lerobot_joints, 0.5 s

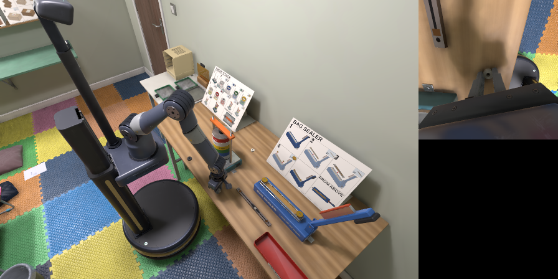R joints 57 59 90 1 31 11, 300 -371 14, 0 1 -100, -93 -36 -1, 21. Torso joints 535. Base. Camera -30 -898 1051, 34 60 -72, 83 -55 -6
{"j1.pos": 57.3, "j2.pos": 59.1, "j3.pos": 90.4, "j4.pos": 0.7, "j5.pos": 30.6, "j6.pos": 10.9, "grip.pos": 19, "t1.pos": 534.6, "forward.pos": 0.0, "left.pos": 0.0, "turn_left.pos": 0.0}

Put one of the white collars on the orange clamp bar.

{"j1.pos": 55.0, "j2.pos": 46.6, "j3.pos": 92.9, "j4.pos": 0.9, "j5.pos": 40.3, "j6.pos": 7.7, "grip.pos": 10, "t1.pos": 534.6, "forward.pos": 0.0, "left.pos": 0.1, "turn_left.pos": 0.0}
